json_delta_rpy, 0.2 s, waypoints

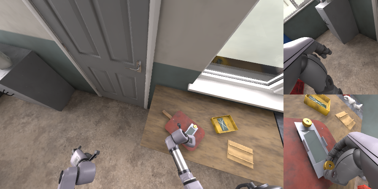R 203 -361 56, 0 0 -100, -41 -91 0, 17, tips 14 30 124, 22 62 125, 5 62 125, -11 40 61, -27 37 56. L 294 325 179, 13 1 -99, -61 -79 -9, 96, tips 15 12 123, 26 -105 124, 5 -106 125, -16 -106 122, -40 -102 103. Base. Head -15 63. Camera 221 -16 953, 44 -12 -89, -26 -97 0

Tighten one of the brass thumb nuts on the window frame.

{"right": {"position": {"x": -0.4, "y": 0.5, "z": -2.6}, "rotation": {"roll": 0.0, "pitch": 0.0, "yaw": -8.0}, "grip": 0.02, "thumb": {"thumb_x": 5.2, "thumb_y": 32.9, "thumb_z": -13.9}, "index": {"index_x": -1.9, "index_y": -16.9, "index_z": -6.6}, "middle": {"middle_x": 0.0, "middle_y": -17.5, "middle_z": -7.7}, "ring": {"ring_x": 0.0, "ring_y": 0.0, "ring_z": -3.0}, "little": {"little_x": 0.0, "little_y": 0.0, "little_z": -2.0}}, "left": {"position": {"x": -0.2, "y": 0.4, "z": 0.0}}, "base": {"forward": -0.1, "left": -0.1, "turn_left": 0.0}, "head": {"pan": 0.6, "tilt": 0.0}}
